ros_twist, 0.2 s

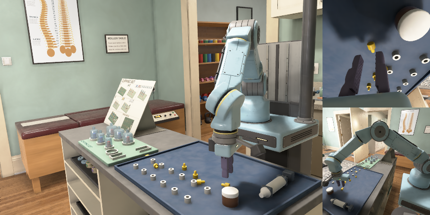R 603 310 61, 0 0 -100, 93 36 0, 23. Base. Camera 1108 762 373, -55 -81 -18, -82 57 -6

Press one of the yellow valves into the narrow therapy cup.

twist: {linear: {x: -0.013, y: 0.029, z: -0.058}, angular: {x: -0.88, y: -0.36, z: 0.00}}
gripper: {position: 0.023}
cmd_vel: {linear: {x: 0.000, y: 0.000}, angular: {z: 0.00}}
